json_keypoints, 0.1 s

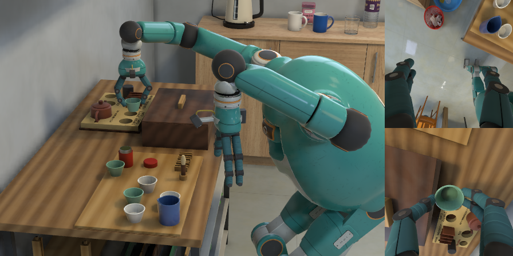R 549 -273 139, 0 0 -100, 100 -5 0, 45, tips 0 -31 145, 12 31 147, -12 31 146. L 424 454 243, 0 0 -100, 0 -100 0, 126, tips 0 75 145, 12 -74 147, -12 -74 147. Base. Camera 763 1675 876, -19 -90 -39, -98 21 0
{"right": {"points": [549.4, -273.7, 259.2, 516.7, -271.6, 139.3, 581.6, -274.7, 139.2], "thumb": [0.0, -31.2, 145.0], "index": [11.5, 30.7, 146.6], "middle": [-11.5, 30.9, 146.2]}, "left": {"points": [424.0, 454.5, 363.2, 423.9, 381.3, 243.4, 424.0, 527.4, 243.1], "thumb": [0.0, 75.1, 145.4], "index": [11.5, -74.1, 146.5], "middle": [-11.5, -74.1, 146.5]}, "base": [0.0, 0.0, 0.000]}

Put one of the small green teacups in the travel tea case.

{"right": {"points": [557.7, -328.5, 243.6, 532.3, -327.3, 123.7, 582.3, -329.7, 123.5], "thumb": [0.0, -22.0, 142.7], "index": [11.5, 22.7, 144.9], "middle": [-11.5, 24.1, 144.7]}, "left": {"points": [423.9, 454.5, 363.4, 423.8, 381.3, 243.5, 423.9, 527.4, 243.4]}, "base": [0.1, 0.1, 0.000]}
